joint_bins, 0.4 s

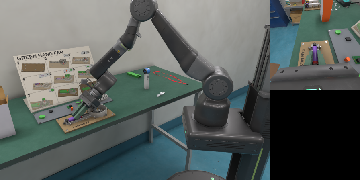R joints 6 54 80 82 37 64, 683 56 833, 58 54 -61, 68 -73 1, 16. Torso joints 429. Base. Camera 312 840 1335, 11 -91 -41, -99 -12 0

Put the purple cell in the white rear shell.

128 128 128 128 128 128 73 128 128 128 128
